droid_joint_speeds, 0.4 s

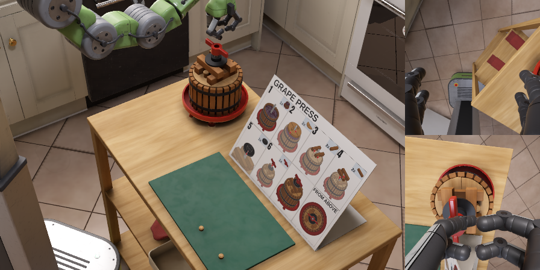R joints 24 33 27 52 121 147 124, 584 -427 269, -1 0 -100, 88 -47 -1, 0, tips 0 0 146, 18 12 109, -18 11 108, -18 -11 108. L joints -25 59 -11 63 124 143 -121, 619 -54 283, 0 0 -100, 0 -100 0, 126, tips 18 74 147, 18 -74 147, -18 -74 147, -18 74 147. Torso joints 830. Base. Camera -827 -943 1328, 66 27 -71, 38 -92 1

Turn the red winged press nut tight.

[0.25, -0.36, 0.27, 0.17, -0.13, 0.17, -0.38, 1.00, 0.000, 0.000, 0.000, 0.000, 0.000, -0.003, 0.000, 0.000, 0.000, 0.000, 0.000, 0.000, 0.00, -0.03, 0.01, 0.04, -0.03, 0.05, -0.04, 0.00, 0.000, 0.000, 0.000, 0.000, 0.000, 0.000, 0.000, 0.000, 0.000, 0.000, 0.000, 0.000, 0.000, 0.000, 0.000, 0.000]
